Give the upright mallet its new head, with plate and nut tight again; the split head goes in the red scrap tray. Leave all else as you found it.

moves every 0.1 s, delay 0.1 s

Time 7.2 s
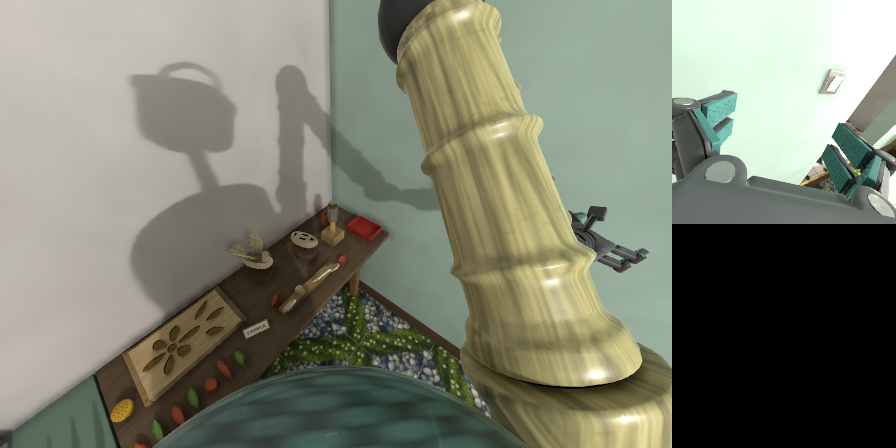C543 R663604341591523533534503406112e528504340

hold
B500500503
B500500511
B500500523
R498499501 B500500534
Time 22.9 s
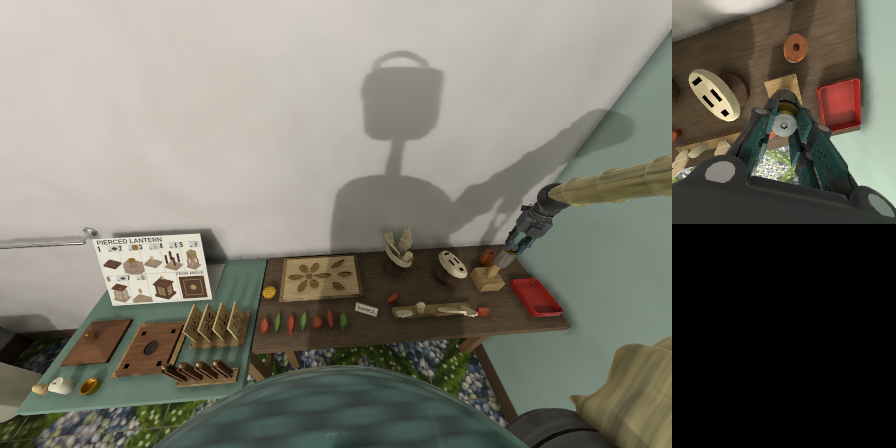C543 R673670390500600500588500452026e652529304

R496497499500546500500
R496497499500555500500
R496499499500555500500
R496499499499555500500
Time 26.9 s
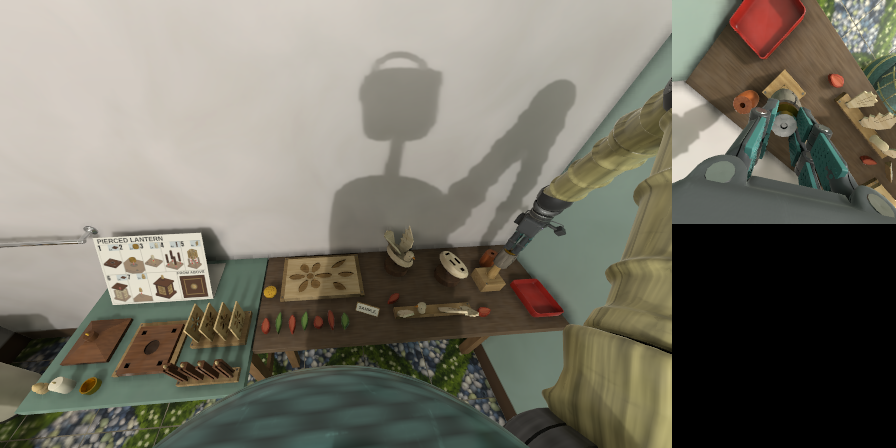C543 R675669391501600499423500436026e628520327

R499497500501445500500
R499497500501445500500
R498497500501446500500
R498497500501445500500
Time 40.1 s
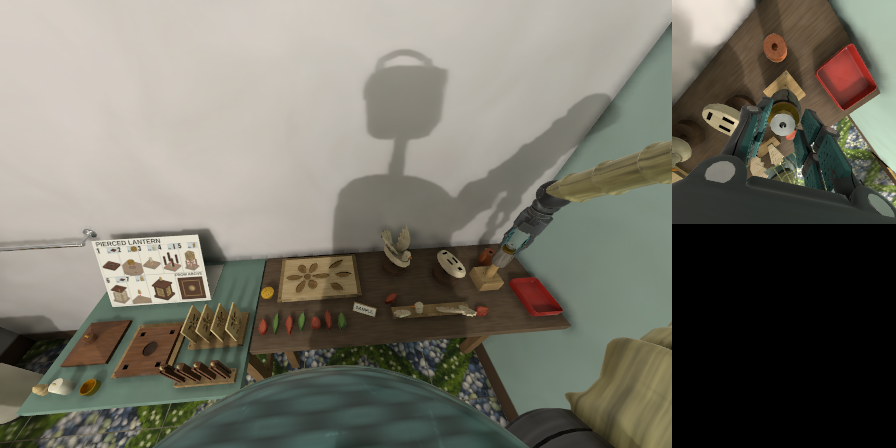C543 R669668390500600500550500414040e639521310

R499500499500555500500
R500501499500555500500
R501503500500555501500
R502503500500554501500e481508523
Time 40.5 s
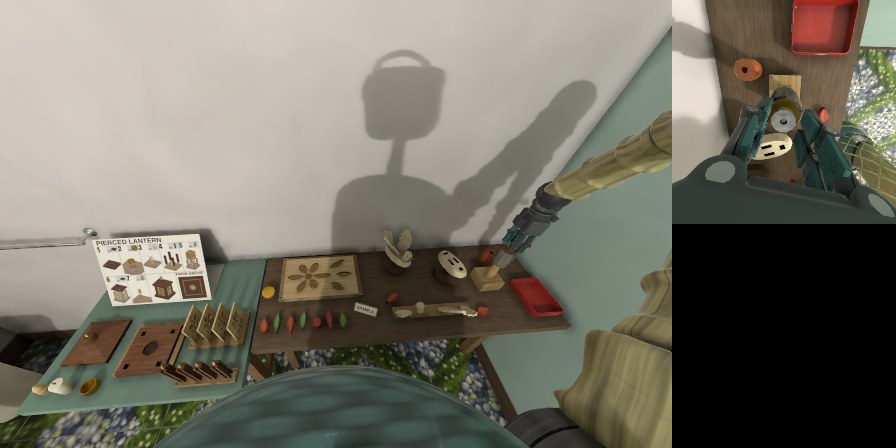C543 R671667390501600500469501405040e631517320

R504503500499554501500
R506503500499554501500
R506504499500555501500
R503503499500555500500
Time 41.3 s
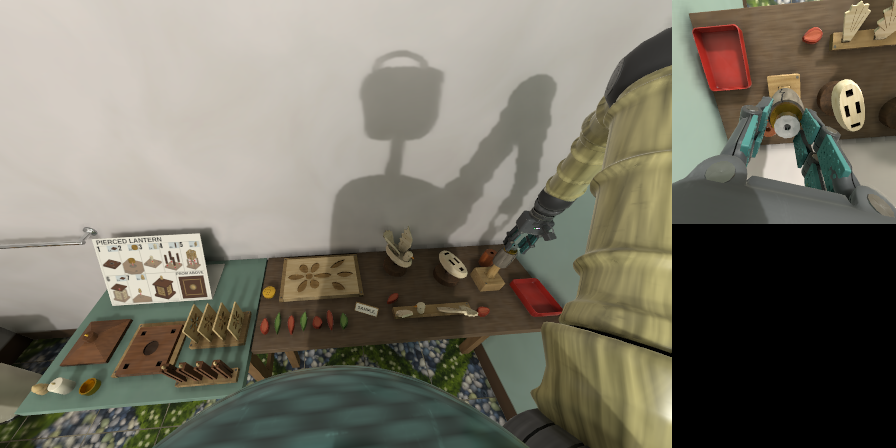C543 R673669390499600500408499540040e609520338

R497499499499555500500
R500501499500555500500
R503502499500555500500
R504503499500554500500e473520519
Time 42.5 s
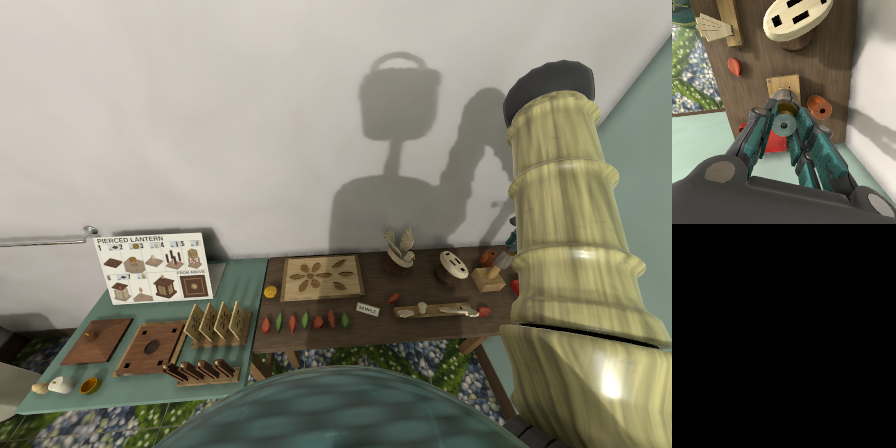C543 R675668391500600500524500597026e592531353

R498500500500444500500e525485483
R499500500500445500500
R500500500500445500500
R500499500501445500500
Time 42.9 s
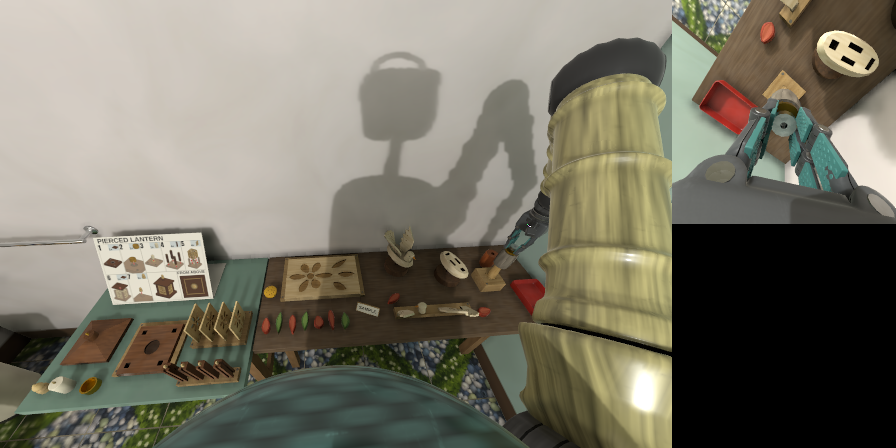C543 R675668391500600499444501583026e603525346

R499499500501445500500
R499499500501445500500e527492480
R499499501500445500500
R498499501500446500500
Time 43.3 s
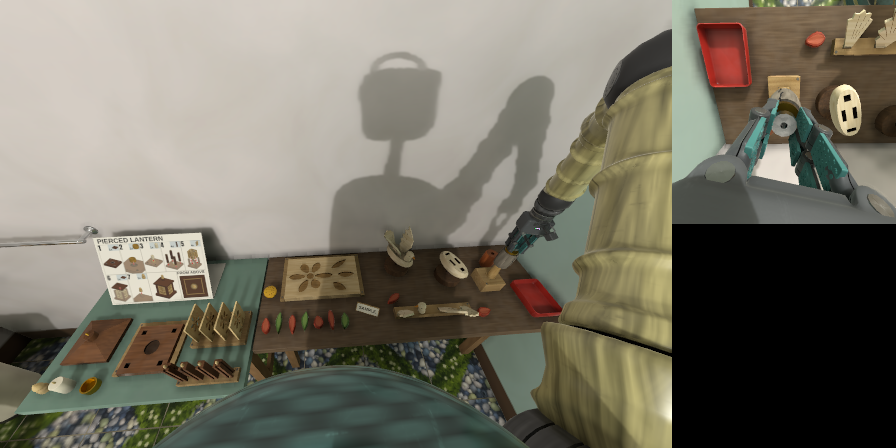C543 R675668391501600500401501514026e615520337

R499498500500445500500
R500498499501445501500
R499498499501445501500
R499498500501445500500
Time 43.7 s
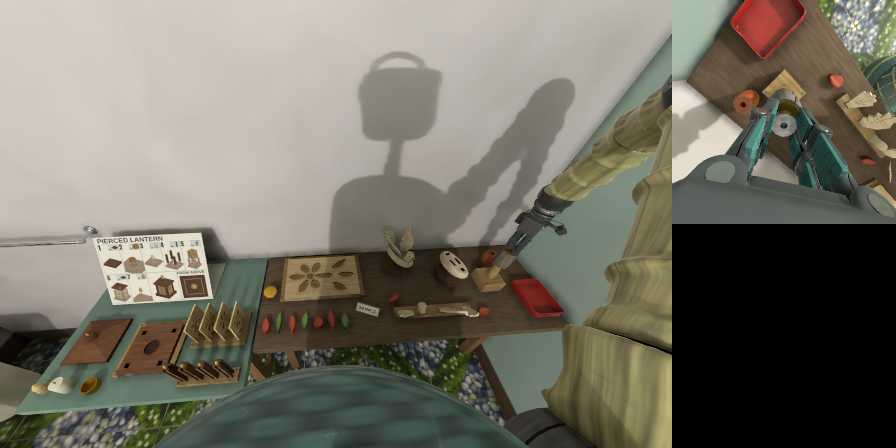C543 R675668390501600500423500436026e628519328

R498498500500445500500
R498498500500446500500
R499498500501446500500e526508477
R499498499501445500500
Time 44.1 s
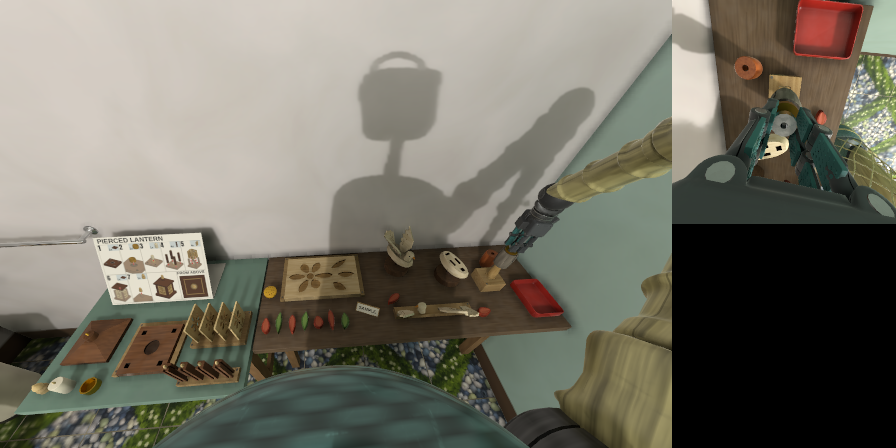C543 R675668391500600500496500400026e641521317

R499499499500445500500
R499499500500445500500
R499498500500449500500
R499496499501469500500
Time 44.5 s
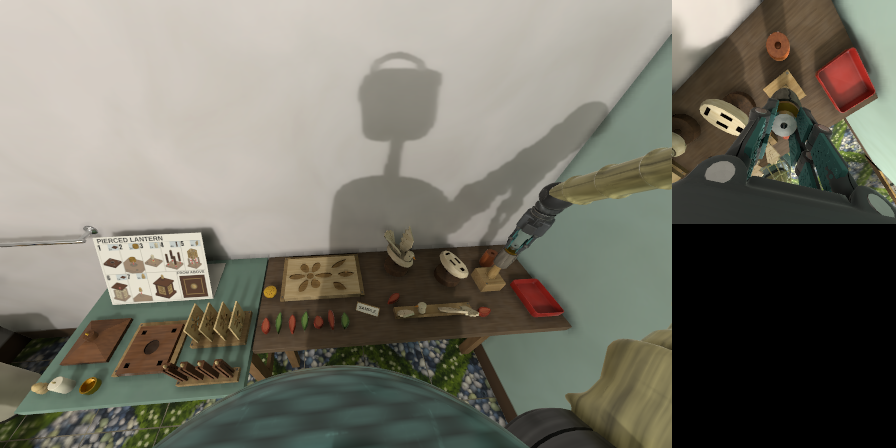C543 R675668391500600500572500430026e652526307

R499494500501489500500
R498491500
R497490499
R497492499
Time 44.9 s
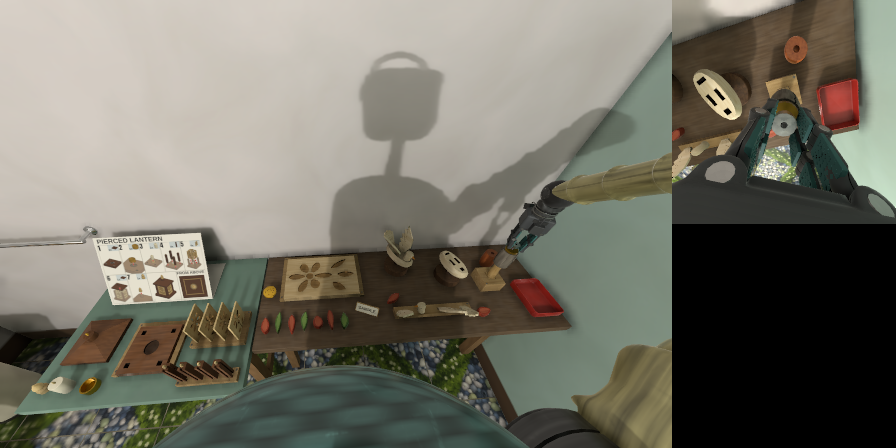C543 R674666391499600501588501453027e654527303

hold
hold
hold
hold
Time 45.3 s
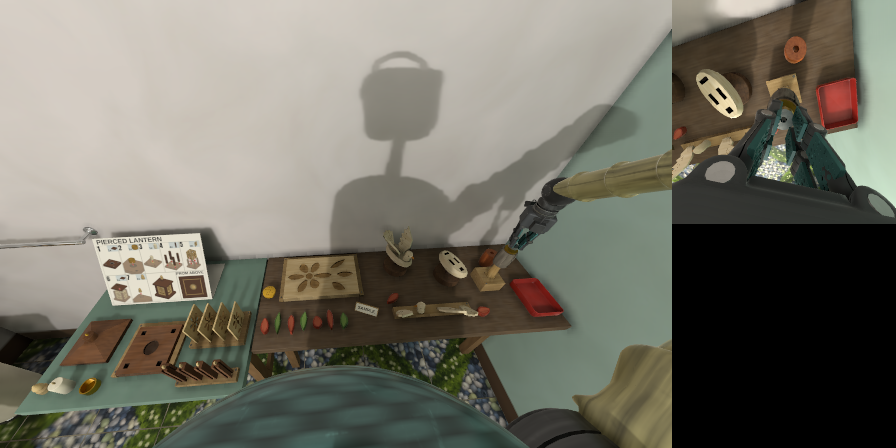C543 R673664390499600500588501452017e652525302

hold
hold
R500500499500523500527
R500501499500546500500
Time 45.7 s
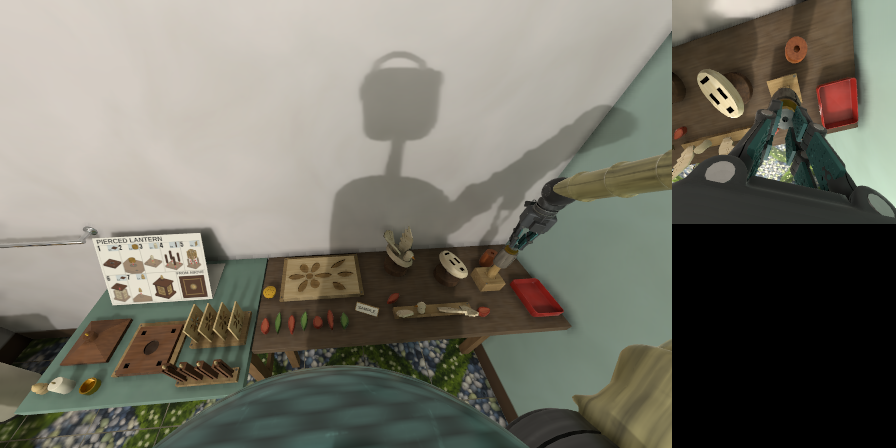C543 R674664391500600500588500452017e654525302

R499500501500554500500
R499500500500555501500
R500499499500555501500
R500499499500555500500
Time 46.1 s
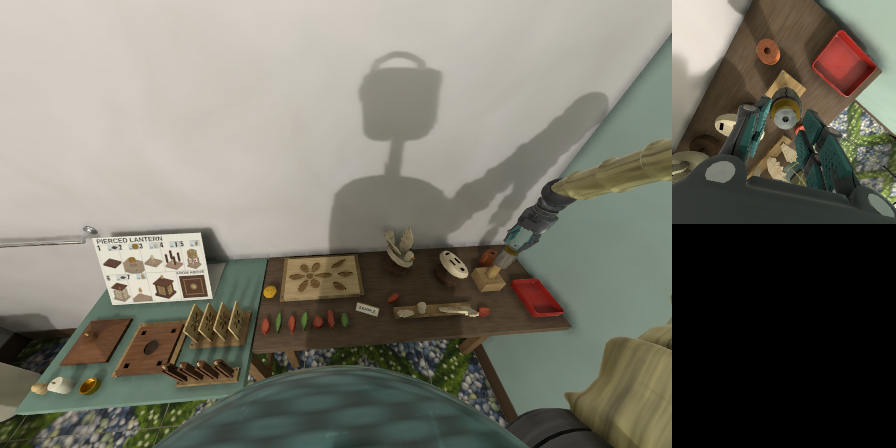C543 R675664390500600501531501405044e645520310

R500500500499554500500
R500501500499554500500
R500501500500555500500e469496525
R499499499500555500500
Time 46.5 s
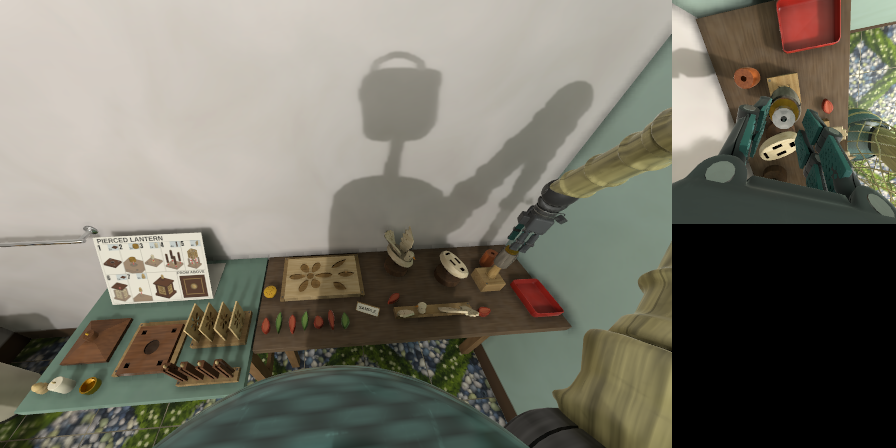C543 R675664391500600500451500413044e634517321

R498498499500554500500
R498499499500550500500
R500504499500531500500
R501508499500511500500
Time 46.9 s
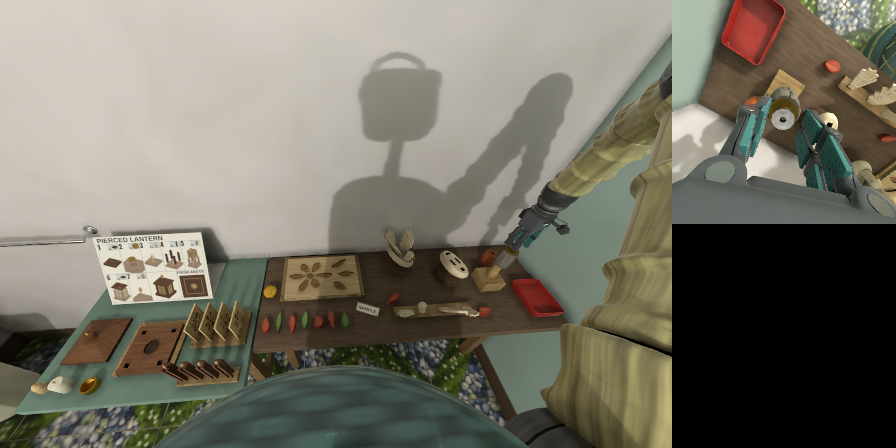C543 R675664391501600500403501476044e621516331

R500509500
R499509500
R499505500500499500500
hold
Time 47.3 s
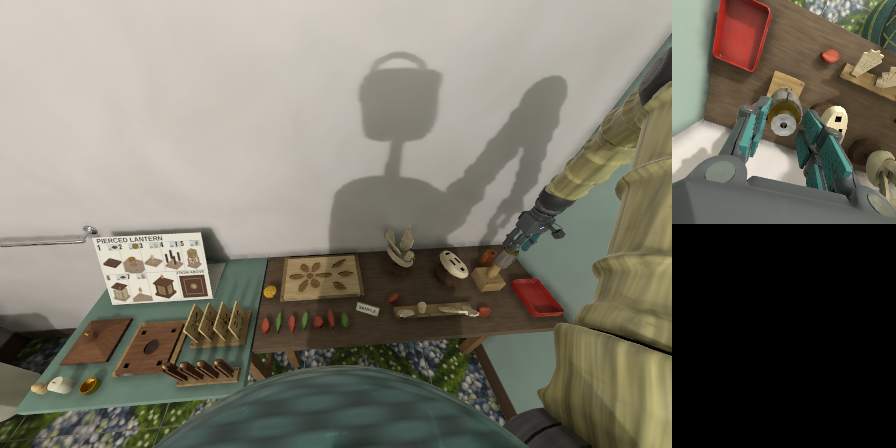C543 R675668391501600500401501485044e620519333

R499498499
R499499499500500500473
hold
hold
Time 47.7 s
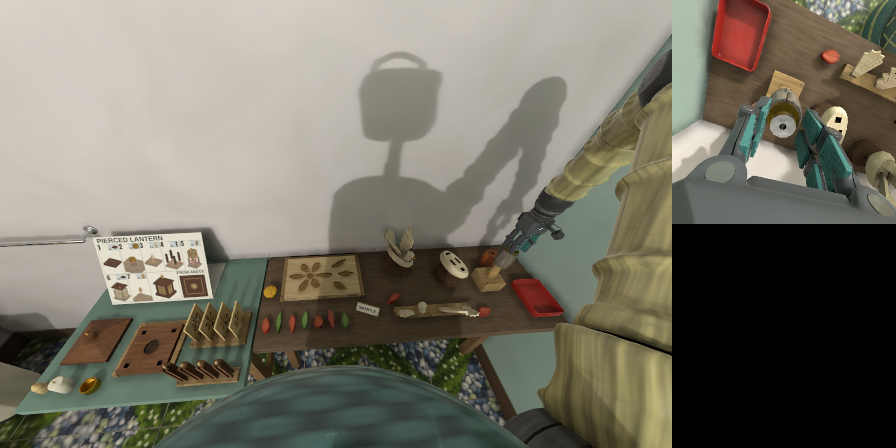C543 R675668391500600500401500485039e621519333

hold
R499499499500496500500
R499499499500477500500e509499493
R500499500500456500500
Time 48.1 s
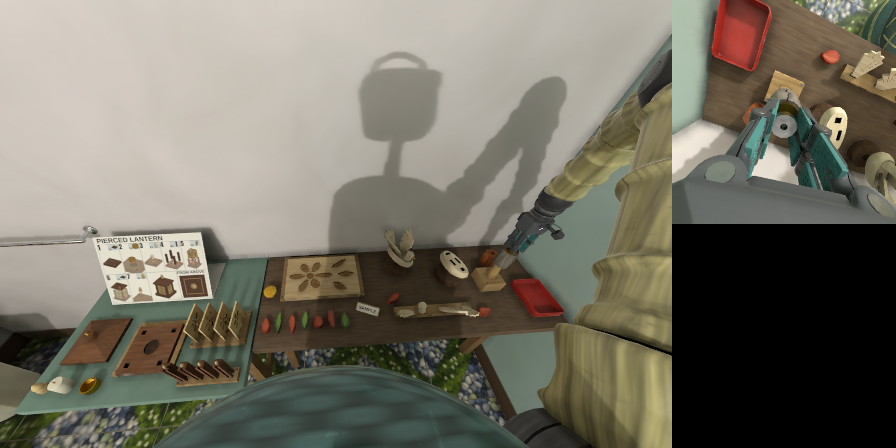C543 R675668390500600500402500483025e621519332

R500498500500446500500
R499498499501443500500
R499498499501442500500
R499498500501443499500
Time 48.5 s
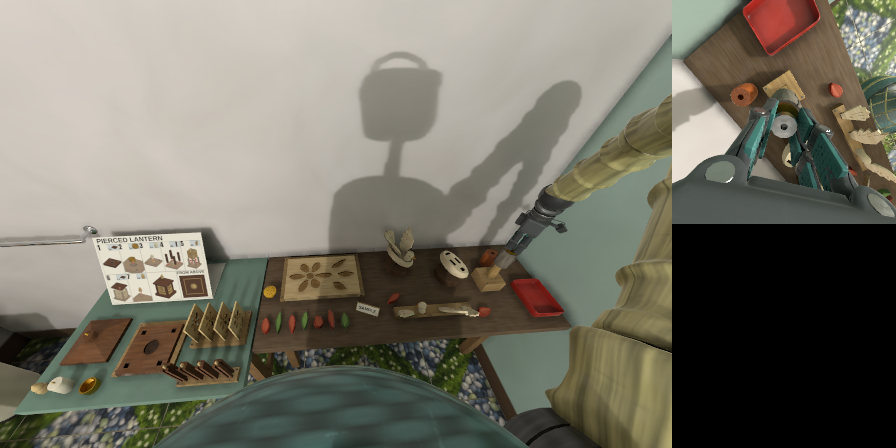C543 R675668390500600500437500422027e631519324

R498498500500443499500e527506478
R498497500500443500500
R499497500501443500500
R499497499501445500500
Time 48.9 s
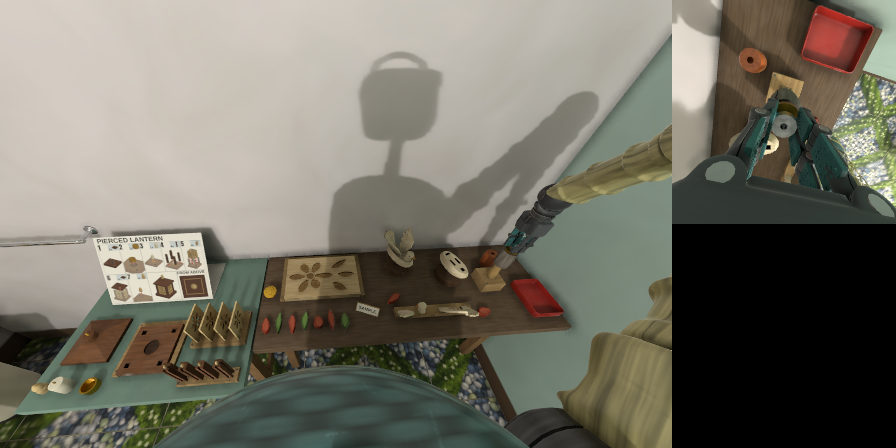C543 R675669390500600499517499401026e644523314

R499498499501445500500
R499497500501447500500e523514478
R498495499501465500500
R497492499500487500500
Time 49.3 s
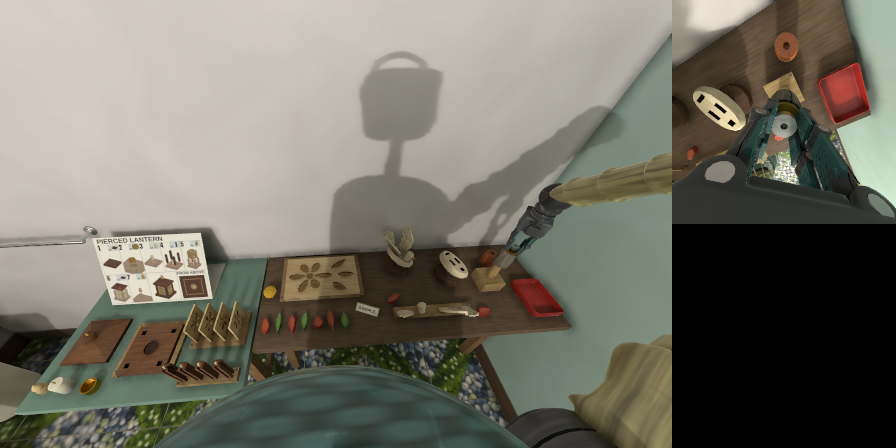C543 R675669390500600500582500443026e654528304

R497488500
R497484500
R495488498
hold
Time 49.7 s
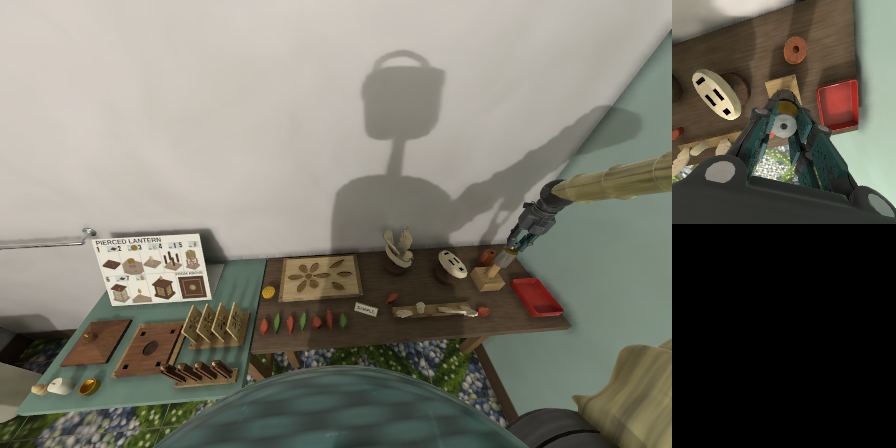C543 R672666390499600500588501453025e651526302

hold
R496499500
hold
hold
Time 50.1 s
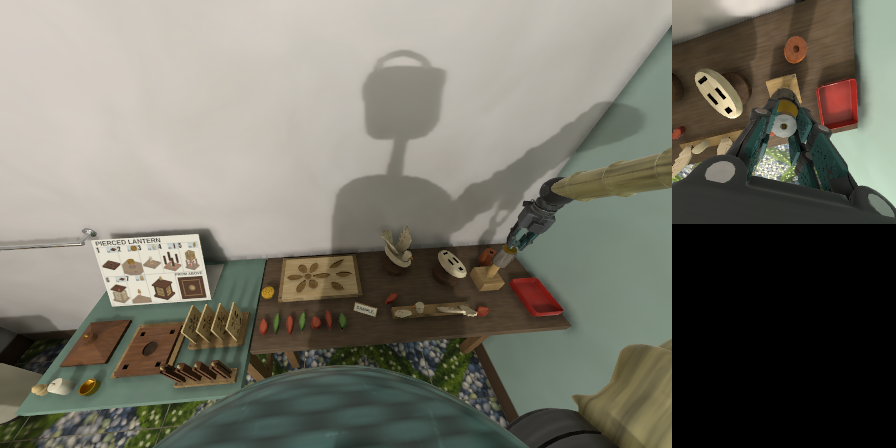C543 R671665390499600500588501453025e649524302

R498500499
R498501499
hold
hold
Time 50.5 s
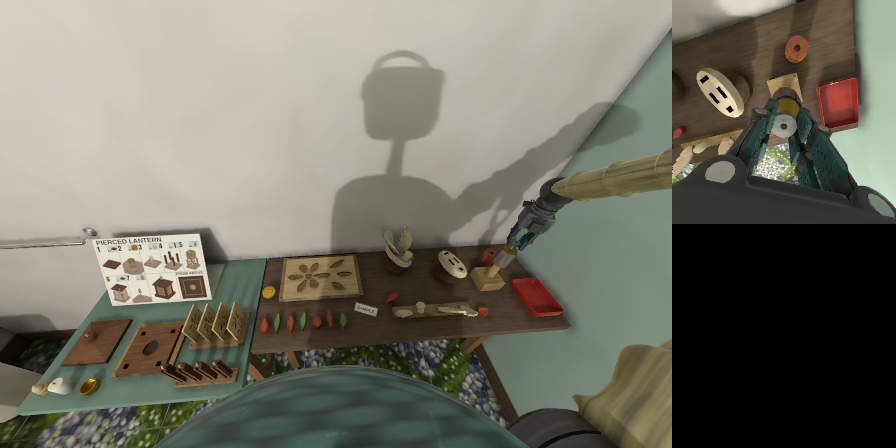C543 R671664390500600500588500453025e651524302

hold
hold
R503495498500501500500
R504491495500503500500
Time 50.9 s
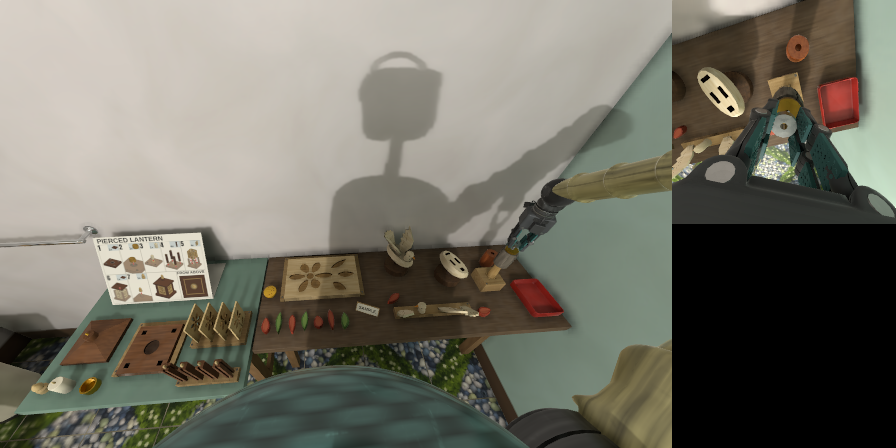C543 R674664390500600500588500453025e655526302

R505496483500507500500
R505504470500510500500
R504515463500511500500
R502525463500510500500
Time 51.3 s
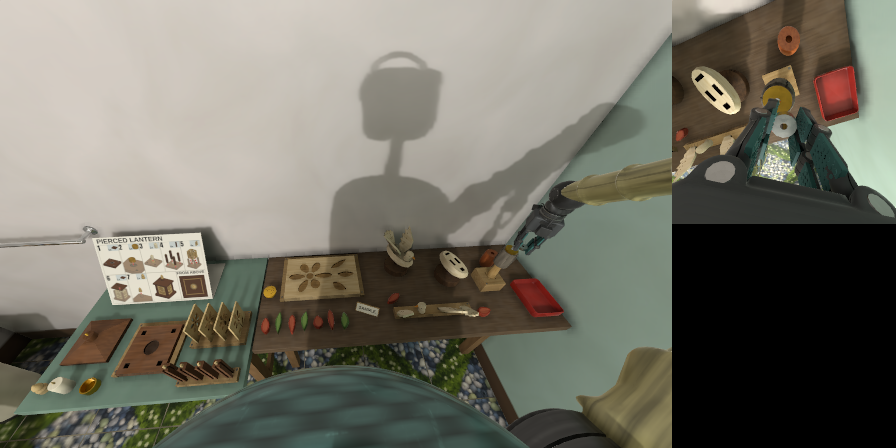C543 R676664383500600500583500445025e655522298

R500535467500510500500
R498540473499509500500
R497544479499507500500
R497546485500506500500
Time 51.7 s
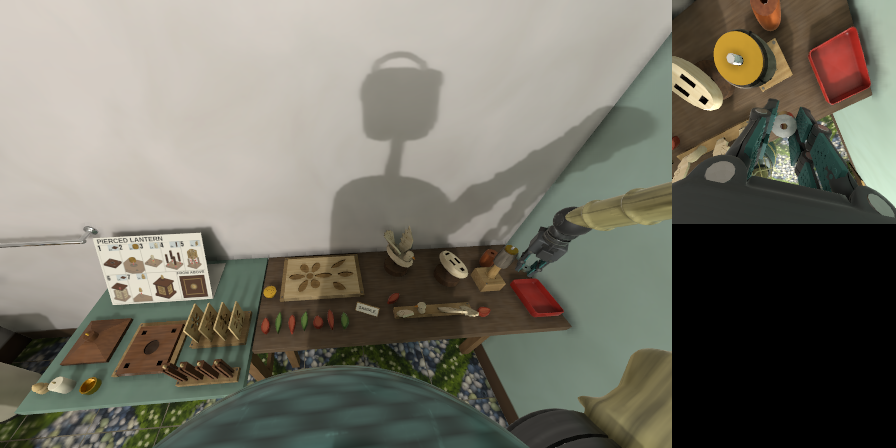C543 R677678369499600500574501433025e657525297

R497547488501506500500
R497548491501505500500
R498549494500504500500
R498549497500503500500
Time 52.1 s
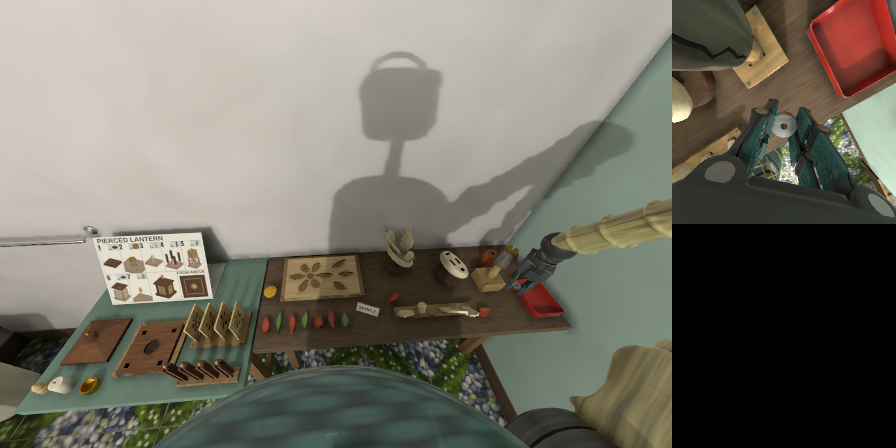C543 R676699363499600500568500427025e660538304

R498547498501503499500
R498543498501502499500
R498533499501502500500
R498524499
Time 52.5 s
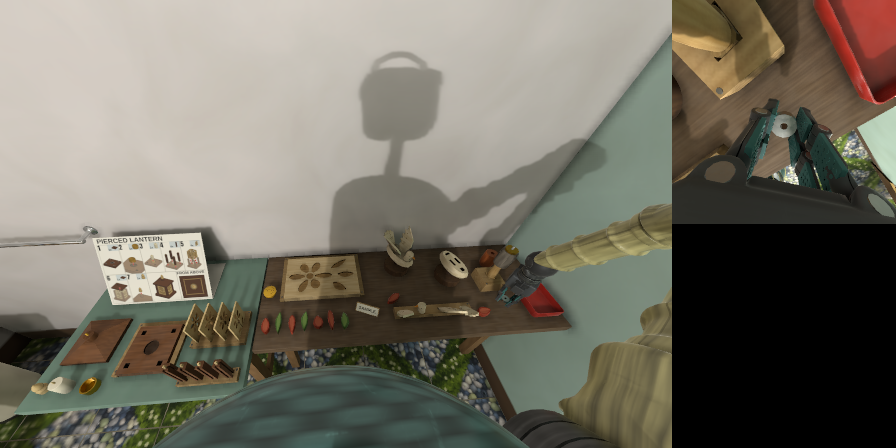C543 R675720362500600499565500424025e659554312

R498516500
R497512500
R497505500
hold
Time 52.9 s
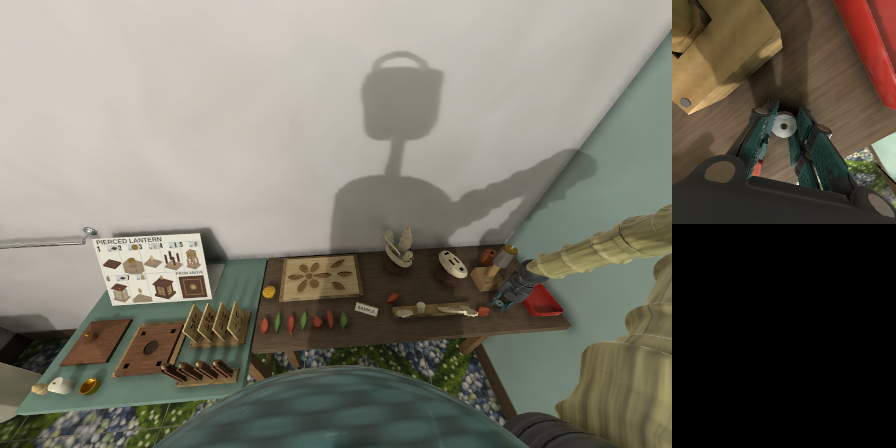C543 R673730362499600500564501423025e657561314

R497500500
hold
R498500500500500500516
hold
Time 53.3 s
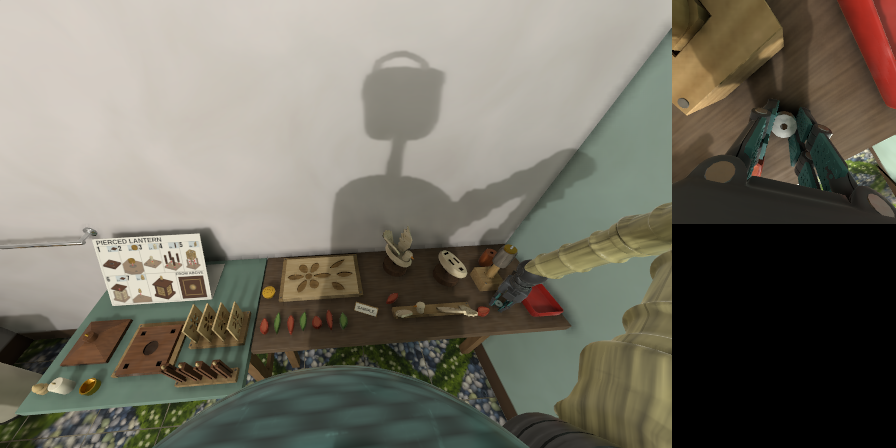C543 R672730362500600500564500423025e656561315

hold
hold
R500498500501500500508
R500489500
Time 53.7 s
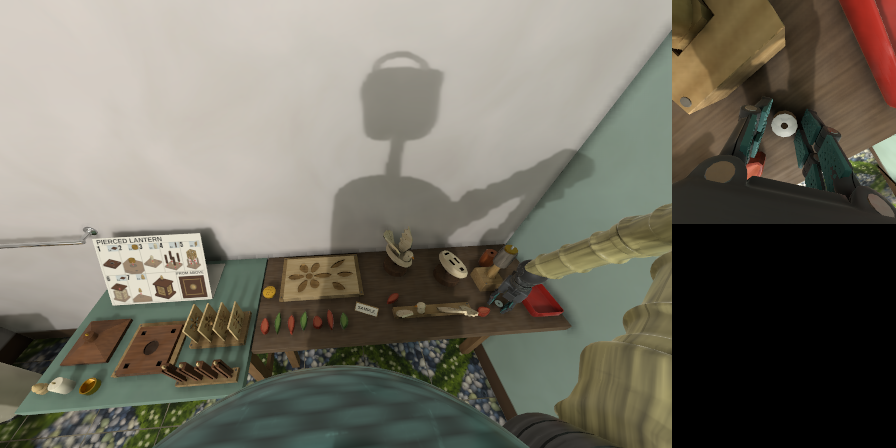C543 R674729362500600500564500423041e657561315

R500477500501500499500
R499465501505498498500e496467494
R498456503509496497500e493457492
R495452505513496496500
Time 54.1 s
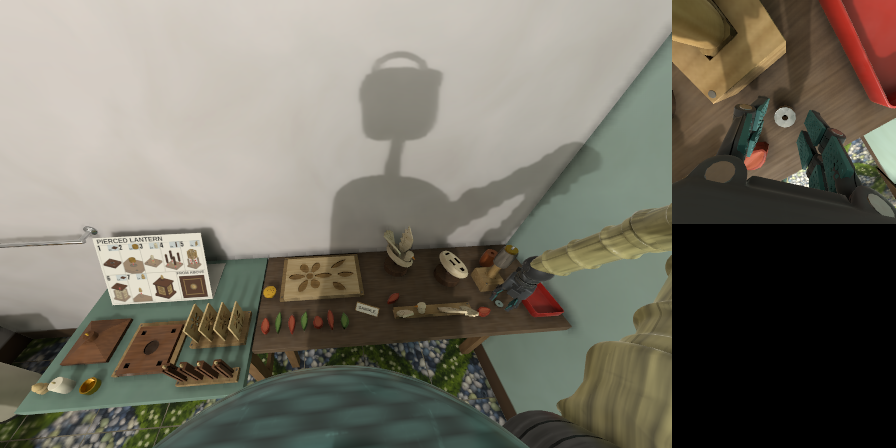C543 R674720362501600504565503424050e658552312

R493450507515496495514
R493452508516496494500
R492455510516496493500
R492458511516495493500
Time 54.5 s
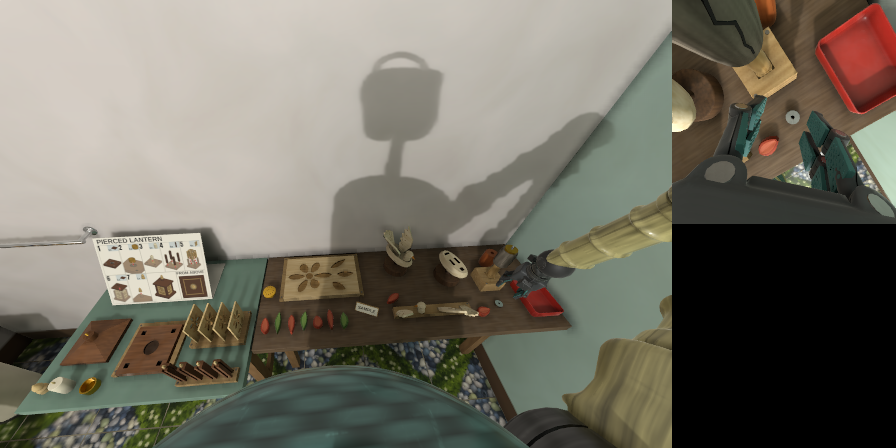C543 R672699366507596526570514430064e650531310

R492459512516494492500
R494461512515494491500e472476512
R496463513514494490500e473480513
R498465514513494489500
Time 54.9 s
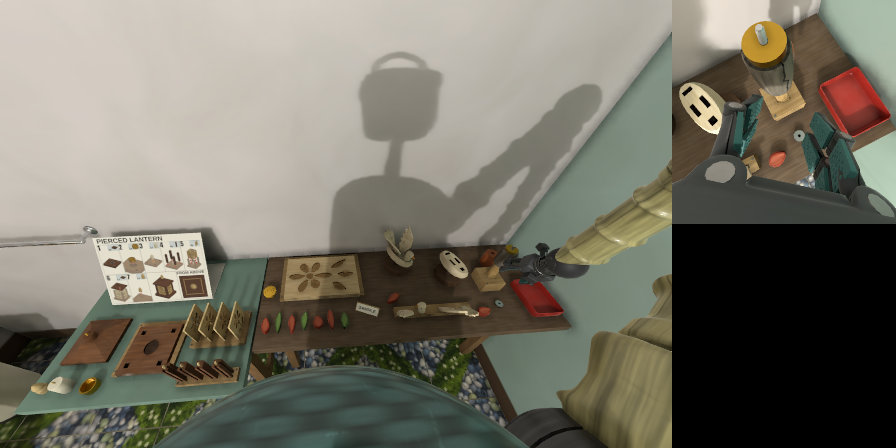C543 R671681371515586549578521440063e638516315

R500468514512493488500
R501472515510492487500
R500474514509493486500e455499534
R500480514509493485500e454508539
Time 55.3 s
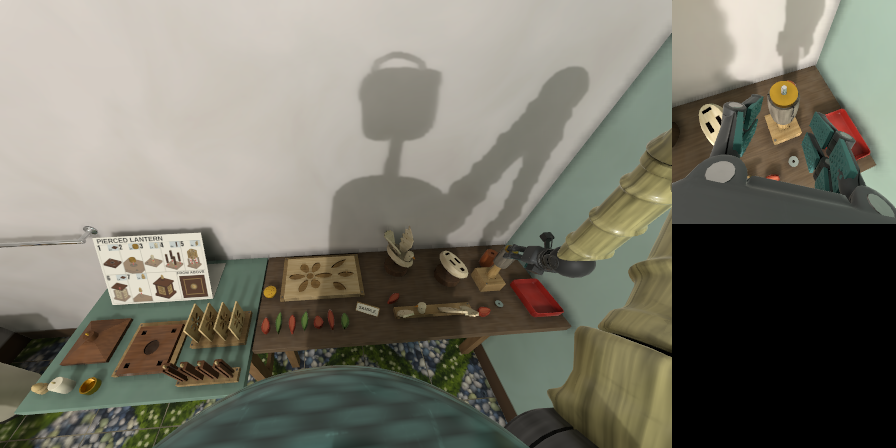C543 R671667377522573565587516452063e625510323

R501488515508494485500e459517539
R504498514506496488500e469523534
R505506512504497492500e478526528
R505513511503498496500e481528526
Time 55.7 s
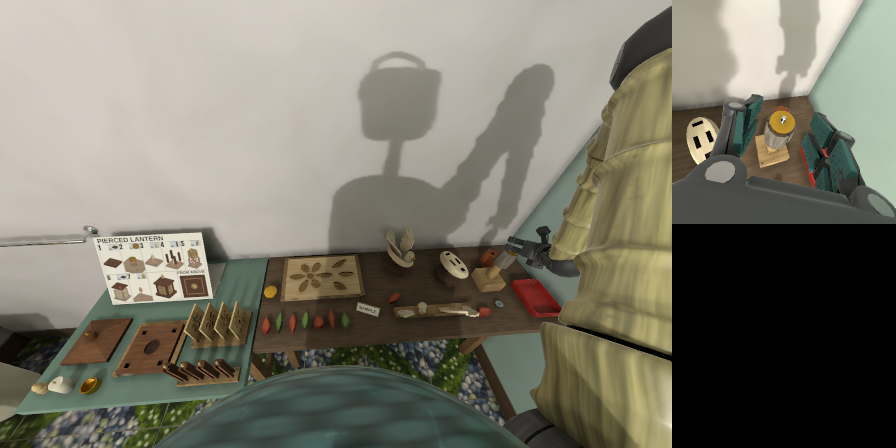C543 R673661383530560574592503461064e609515338

R504514512e482529524
R503514513e489523517
R503512512
R503507506
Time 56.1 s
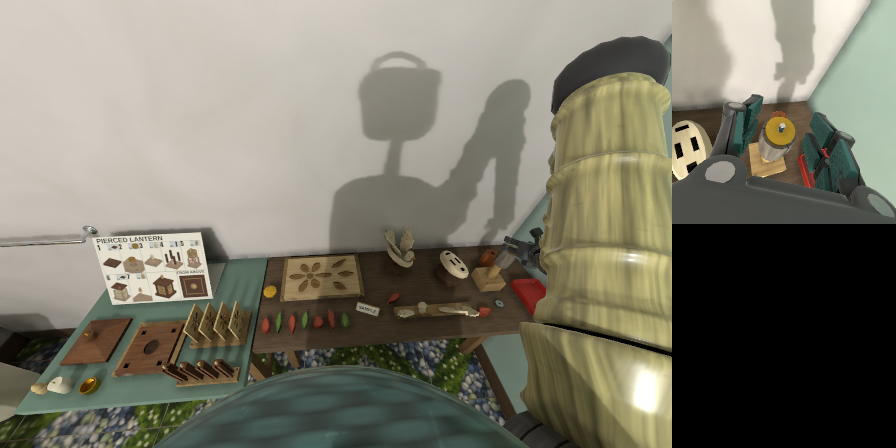C543 R674666389530557576593500463064e602526347

hold
hold
hold
hold
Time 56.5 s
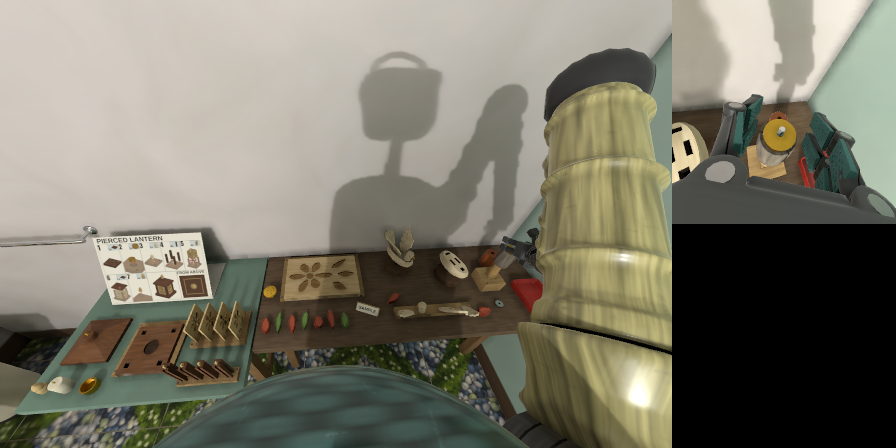C543 R675668390530557576593500463064e602528348

hold
R501500500
hold
R500499500
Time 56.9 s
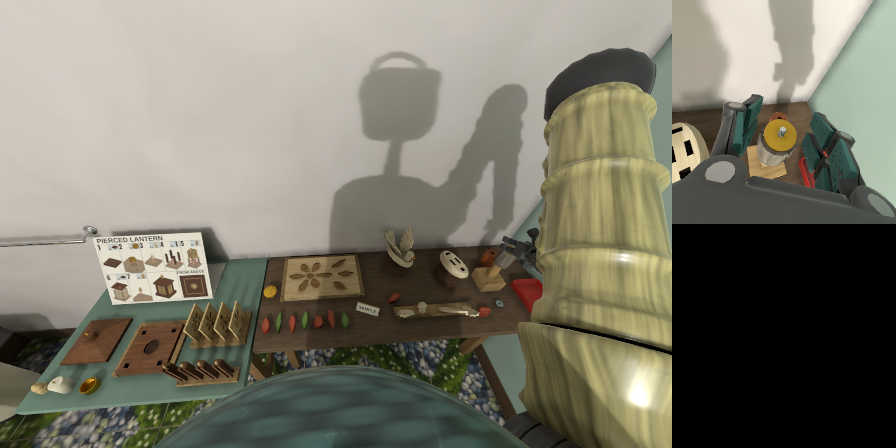C543 R675668391530557576593500463064e602528348

hold
hold
hold
R500500501
R500500502500500500466
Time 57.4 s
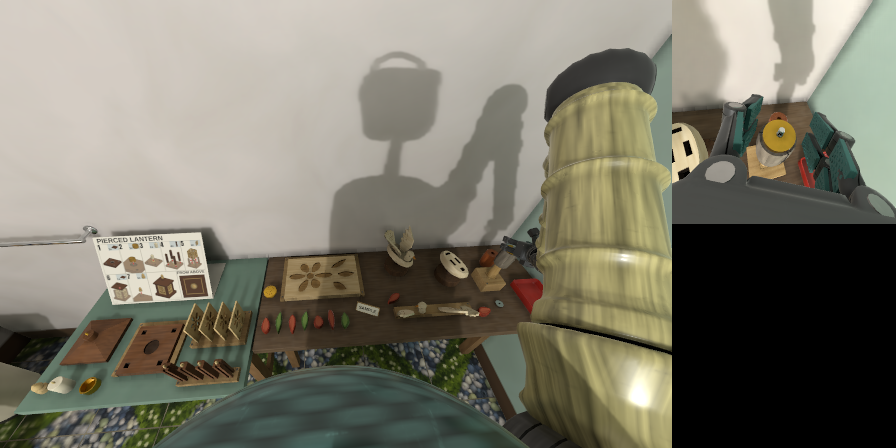C543 R676668391530557576593500463064e602528348

R500499501
hold
hold
R499498500
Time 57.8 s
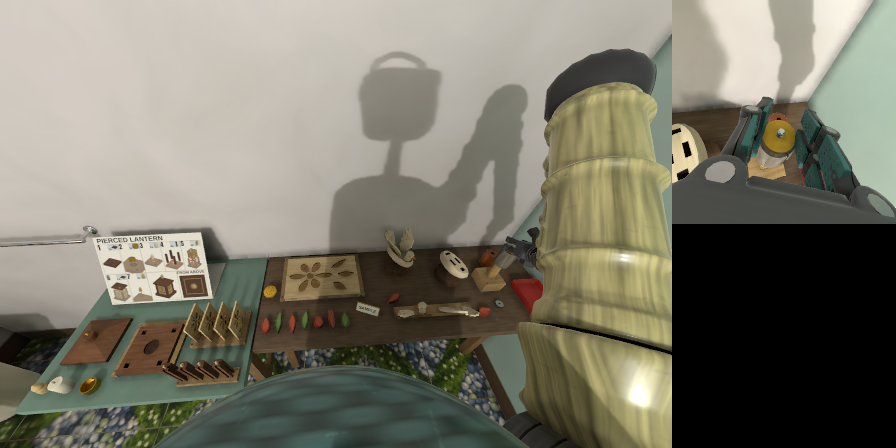C543 R676668391530557576593500463040e602528348

R499489500
R499479499
R500475498500501500500e495478491
R500478495500502500500e497481491
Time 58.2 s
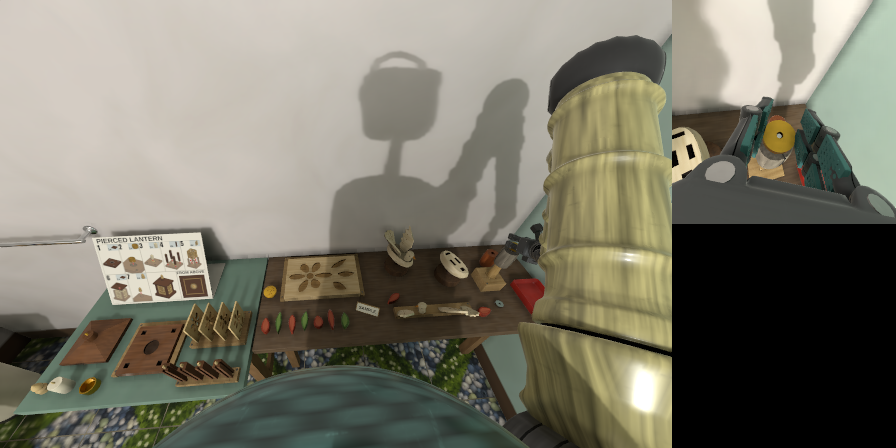C543 R676663391530557576593500463040e601525347

R502490485500503500500e499490495
R506503474500505500500e504501499
R510516464500506500500e512512502
R512526459500505500500e519521503
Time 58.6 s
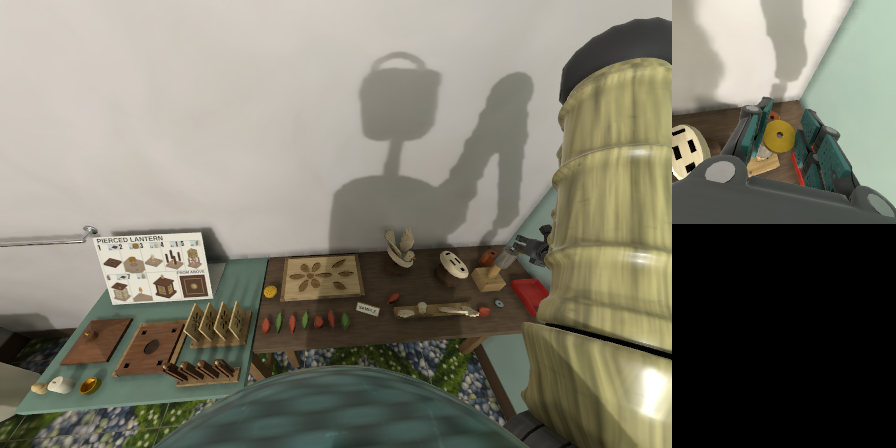C543 R678661383535558574590501457040e601520345

R513532459500505500500e523528504
R513535462500505500500e524532504
R512538467500505499500e525536504
R511542470500505500500e525539503
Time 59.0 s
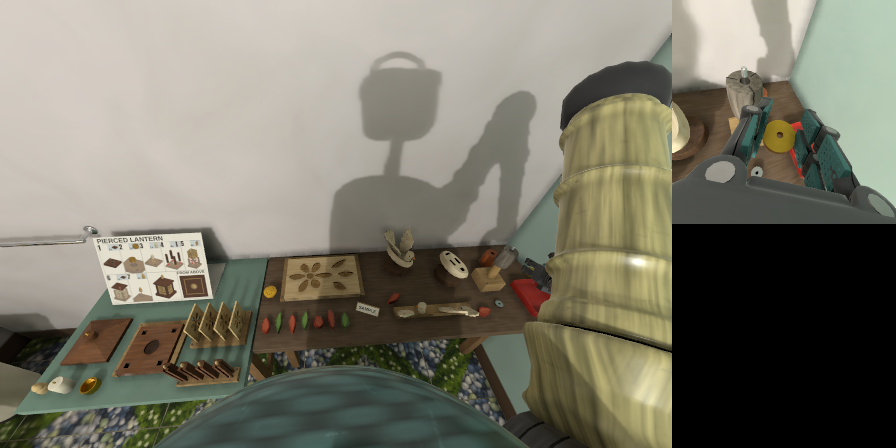C543 R684675366540558571587500450040e610532346

R510545473500504500500e525543502
R509547477500504500500e525546500
R507549482500503500500e520547501
R505550486500503500500e516548501
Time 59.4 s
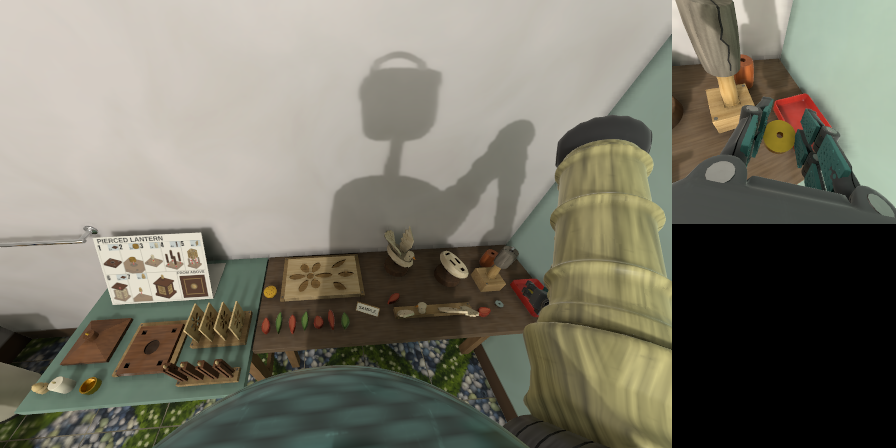C543 R688696355545557569584500445040e621551347

R503550490e515548499
R502547493500502500500e512546498
R501540495e498542505
R499530497499501500500e486537511
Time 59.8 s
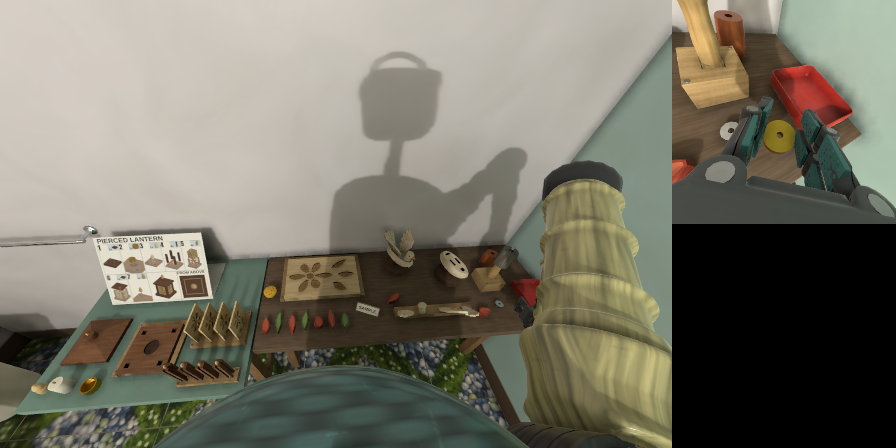C543 R690717351547557568582501443040e628572347

R497521500
R497514500
R499506499
hold
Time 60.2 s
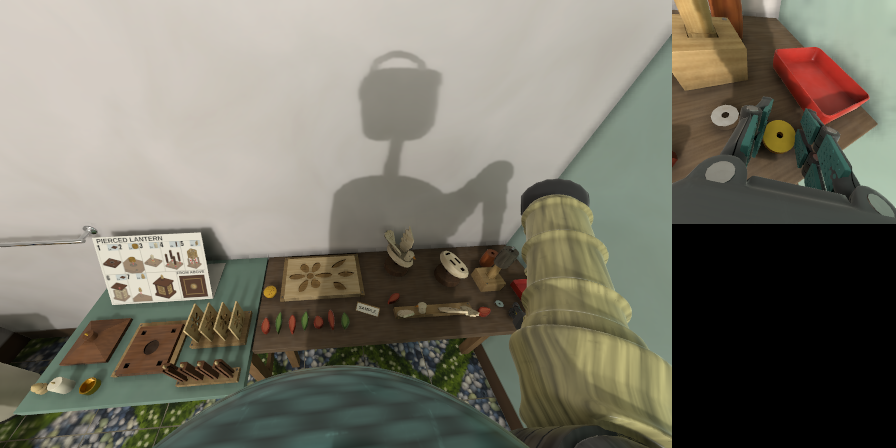C543 R690726351548557567582500442040e624584349

hold
R500501500500500500516
hold
hold
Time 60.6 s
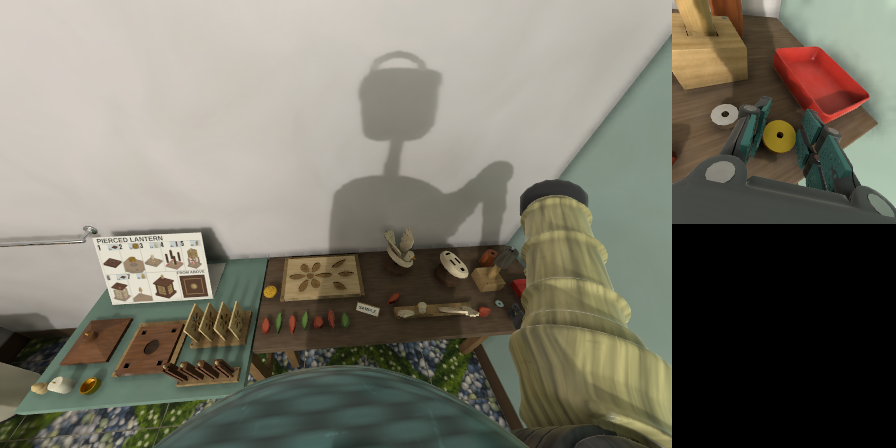C543 R690726351548557567582500442051e624585349

hold
R499498499500500501506
R499488499
R499475501500501500500
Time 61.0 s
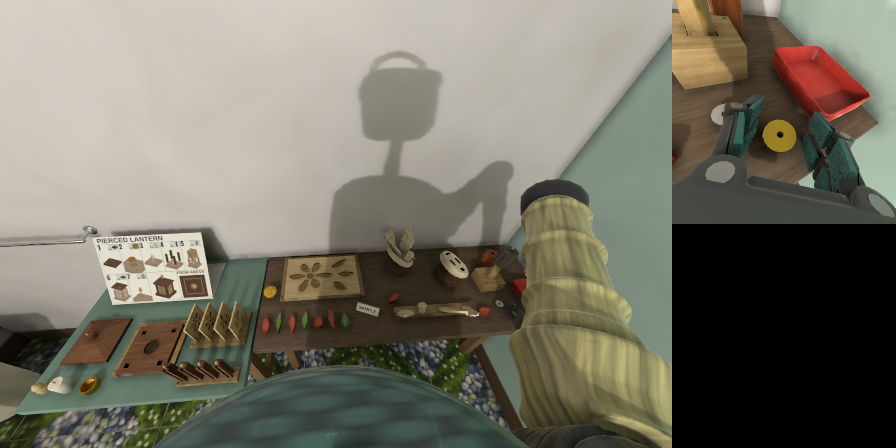C543 R690726351547558567582500442062e624585349

R496463504500502501500
R491456507500504502500e490453503
R486455513499506503500e483447504
R481458519499507503520e476447505
